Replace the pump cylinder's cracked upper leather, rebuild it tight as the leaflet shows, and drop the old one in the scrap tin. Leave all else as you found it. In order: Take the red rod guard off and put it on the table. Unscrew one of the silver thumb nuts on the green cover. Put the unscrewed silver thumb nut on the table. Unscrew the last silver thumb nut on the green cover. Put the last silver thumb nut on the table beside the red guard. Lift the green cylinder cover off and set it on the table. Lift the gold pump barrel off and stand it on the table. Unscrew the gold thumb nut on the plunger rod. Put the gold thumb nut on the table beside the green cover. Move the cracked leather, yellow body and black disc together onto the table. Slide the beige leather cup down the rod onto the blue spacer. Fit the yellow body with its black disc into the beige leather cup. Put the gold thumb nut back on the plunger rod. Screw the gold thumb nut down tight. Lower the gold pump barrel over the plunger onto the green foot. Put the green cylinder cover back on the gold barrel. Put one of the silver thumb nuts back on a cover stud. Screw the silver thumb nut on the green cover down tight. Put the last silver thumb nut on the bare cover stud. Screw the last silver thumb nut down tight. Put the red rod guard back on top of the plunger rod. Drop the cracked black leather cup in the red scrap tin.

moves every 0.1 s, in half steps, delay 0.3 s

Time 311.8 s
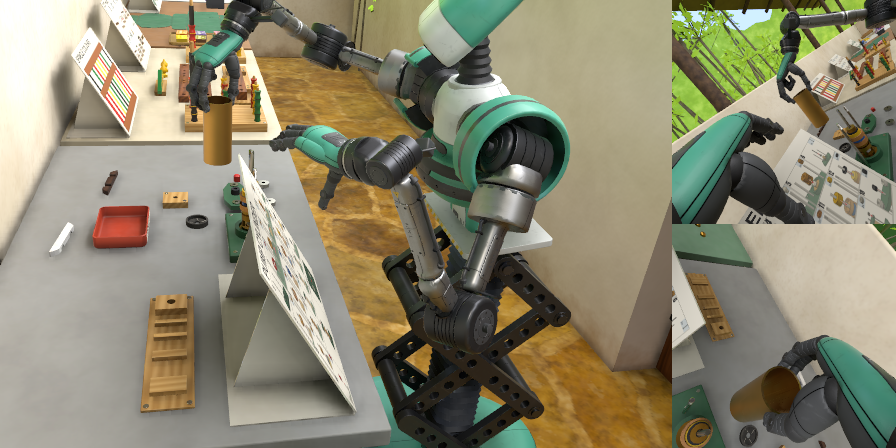C527 R453595565500600499432500427050t515515624i524580625m506579625r490542556l478541551e502584653 L496605496460580546553560440096t515512623i521394624m504394625r487393622l472396602e564654468

R520554505
R503572500
R499570499
R500556500
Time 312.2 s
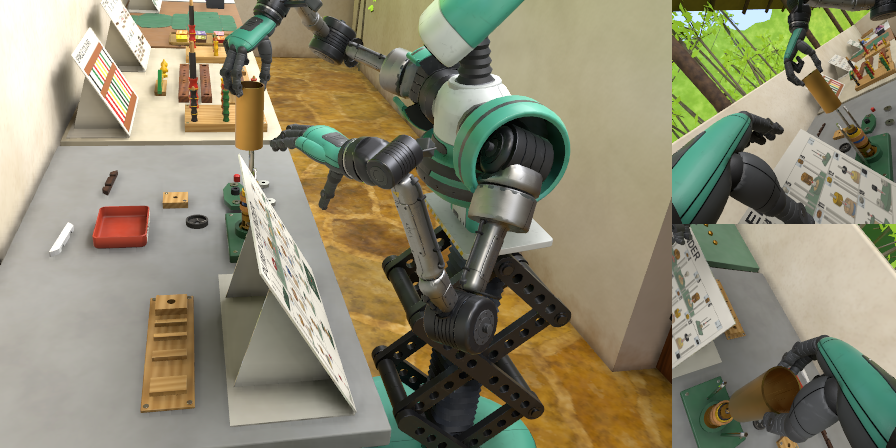C527 R465595569500600499432499427050t515515624i524580625m506579625r490542556l478541551e507586660 L496605496460580546553560440096t515512623i521394624m504394625r487393622l472396602e564654468

R503540500
R503520500
hold
R500498500
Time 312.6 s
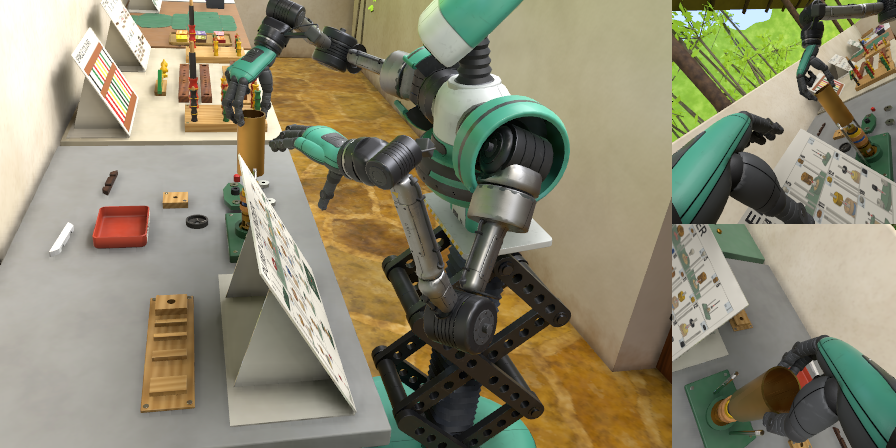C527 R465609569500600500432500427050t515515624i524580625m506579625r490542556l478541551e508592663 L496605496461580546553560440096t515512623i521394624m504394625r487393622l472396602e564654468

hold
hold
R500498500500500497500
R501500499500500494500t501532492m501484496r500501499
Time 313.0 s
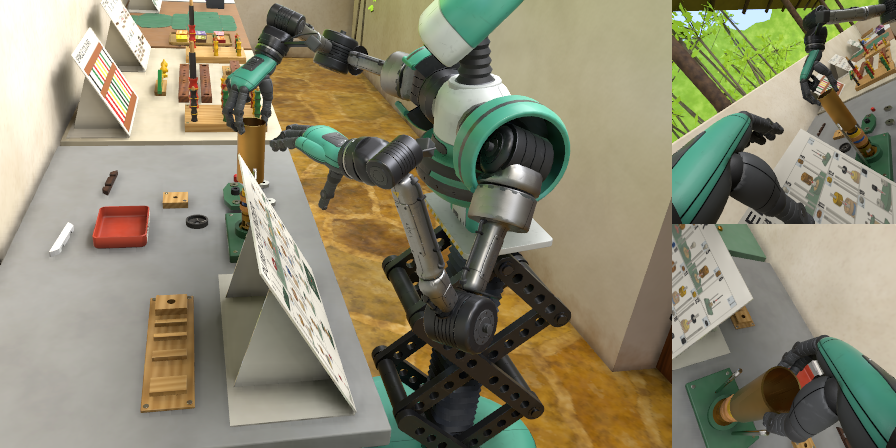C527 R465611569500600499432500427050t515515624i524580625m506579625r490542556l478541551e508592663 L496605496460580546553560440096t515512623i521394624m504394625r487393622l472396602e564654468

R501514499
R501528499
R501532501
R501526501
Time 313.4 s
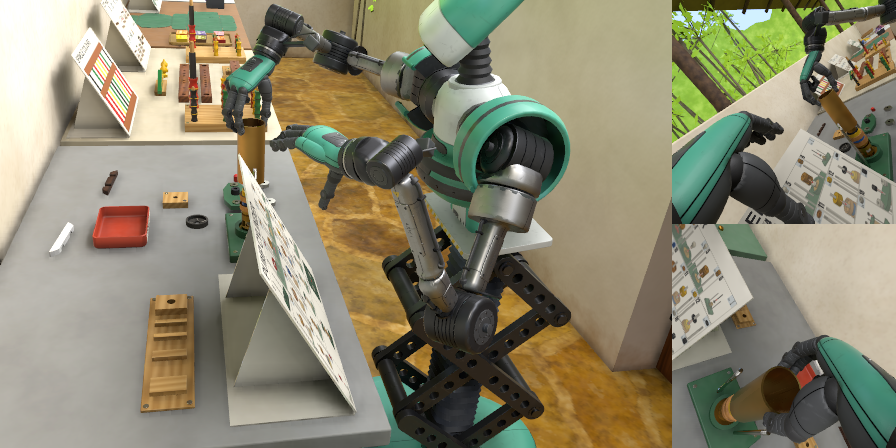C527 R465612569503600499432502427050t515515624i524580625m506579625r490542556l478541551e508593663 L496605496460580546553560440096t515512623i521394624m504394625r487393622l472396602e564654468

R500520500
R501520499
R501530499e506506508
R501544501t504532492e509506511
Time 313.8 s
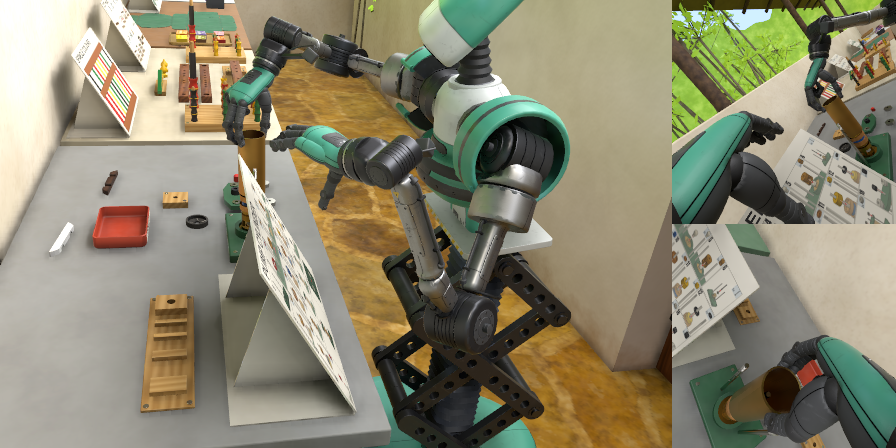C527 R465619569503600499432502427050t514515624i524580625m507580625r490543556l478541551e509596664 L496605496461580546553560440096t515512623i521394624m504394625r487393622l472396602e564654468

R501552501
R500554500
R500546500
R503534500
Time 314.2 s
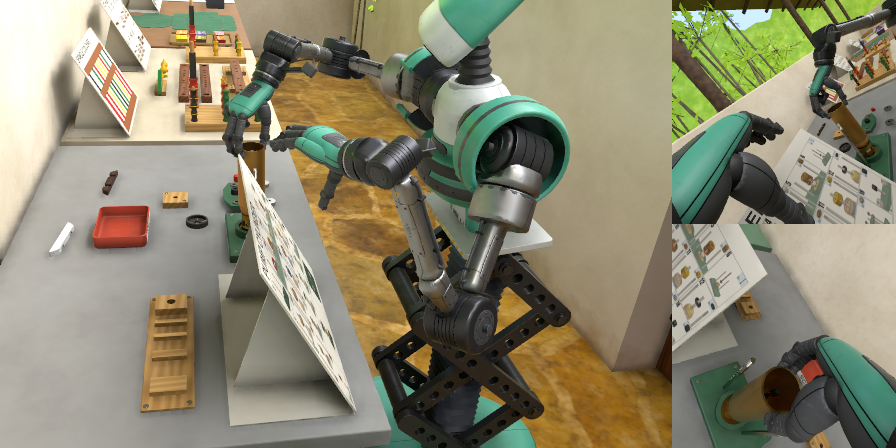C527 R465628569503600499432502427050t514515624i524580625m507579625r490543556l478541551e510598666 L496605496460580546553560440096t515512623i521394624m504394625r487393622l472396602e564654468

R503518500
hold
R500496500
hold
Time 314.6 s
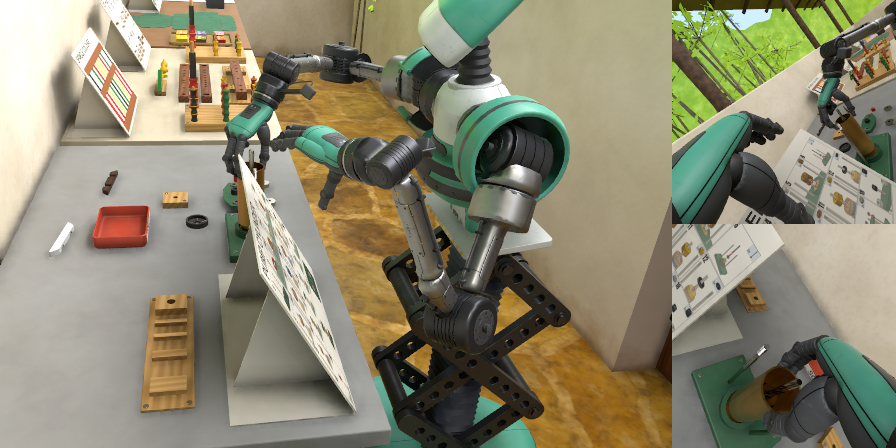C527 R465638569503600499432502426050t515515624i524580625m507579625r490543556l478541551e511601667 L496605496461580546553560440096t515512623i521394624m504394625r487393622l472396602e564654468

hold
hold
hold
R503494500
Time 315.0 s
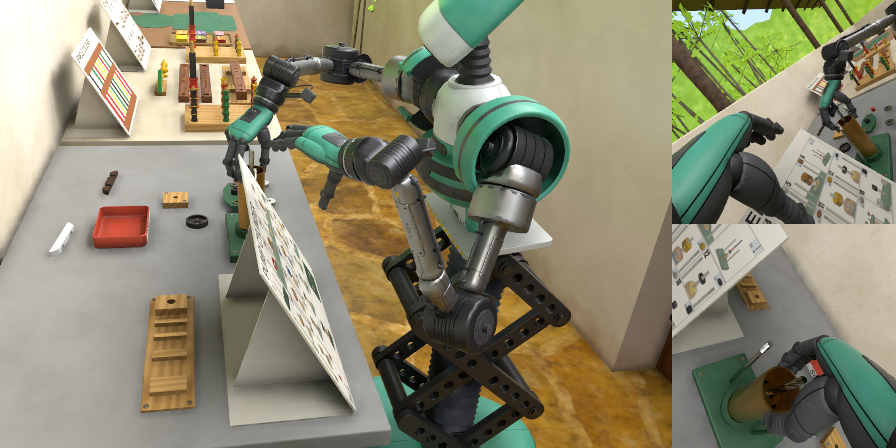C527 R465638569503600499432502426050t515515624i524580625m507579625r490543556l478541551e511601667 L496605496460580546553560440096t515512623i521394624m504394625r487393622l472396602e564654468

hold
hold
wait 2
R501498499
R501500499
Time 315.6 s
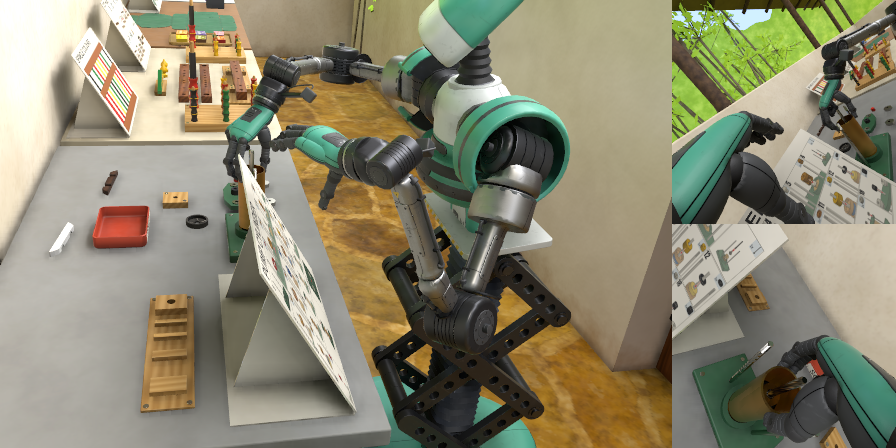C527 R466638569503600499432501426050t515515624i524580625m507579625r490543556l478541551e511601667 L496605496460580546553560440096t515512623i521394624m504394625r487393622l472396602e564654468

R501502499
R500504500t504532492
R501508501
R501506501500502500500
